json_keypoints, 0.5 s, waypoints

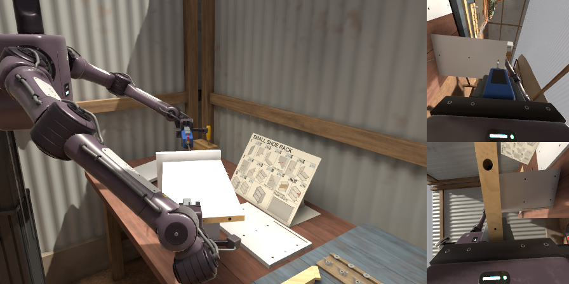R 453 -431 317, 10 100 2, 0 2 -100, 16. L 543 85 325, -10 -100 -2, 0 -2 100, 42. Base. Camera 346 -1115 711, 23 92 -31, 97 -24 1
{"right": {"points": [441.7, -550.7, 315.6, 453.1, -431.5, 335.4, 453.2, -431.0, 299.5]}, "left": {"points": [554.1, 204.1, 326.5, 542.6, 84.1, 355.4, 542.6, 85.1, 293.6]}, "base": [0.0, 0.0, 0.000]}

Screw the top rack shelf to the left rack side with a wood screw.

{"right": {"points": [442.4, -549.9, 316.5, 452.2, -430.3, 326.7, 452.5, -430.3, 306.7]}, "left": {"points": [552.3, 190.3, 328.1, 540.9, 70.4, 352.1, 540.9, 71.3, 300.2]}}
